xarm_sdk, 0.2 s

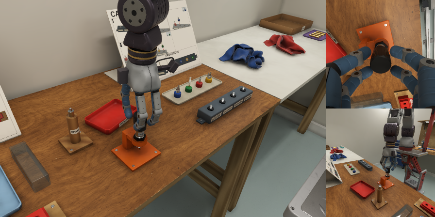R 645 194 134, 1 0 -100, -97 24 -1, 28, tips 18 -22 147, 18 22 147, -18 24 147, -18 -22 147. Camera 272 513 500, 56 -60 -57, -69 -72 8
arm.set_servo_cartesian([645.4, 193.8, 133.8, -179.5, 0.3, -104.0])
arm.set_gripper_position(189)
arm.move_thumb(18.2, -21.8, 146.7)
arm.move_index(18.4, 22.3, 146.7)
arm.move_middle(-18.4, 24.2, 147.1)
arm.move_ring(-18.4, -21.5, 146.6)

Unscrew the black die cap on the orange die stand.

arm.set_servo_cartesian([645.3, 193.9, 133.8, -179.9, 0.6, -132.6])
arm.set_gripper_position(178)
arm.move_thumb(18.2, -21.4, 146.7)
arm.move_index(18.4, 21.7, 146.7)
arm.move_middle(-18.4, 21.4, 147.0)
arm.move_ring(-18.4, -22.2, 146.6)
